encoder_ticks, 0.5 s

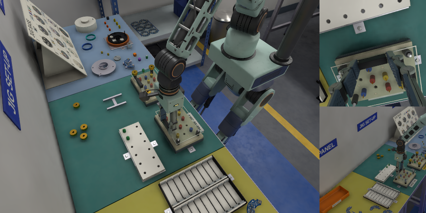R joints -23 30 -9 113 8 37 12, 459 123 83, 0 0 -100, -4 -100 0, 56. Torso joints 352. Base. Camera 724 527 756, -32 -56 -77, -87 49 0
1784,2392,1947,3335,2134,2472,2181,56,352,0,0,2048

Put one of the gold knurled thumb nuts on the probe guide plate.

1782,2376,1945,3334,2131,2489,2184,65,352,0,0,2048
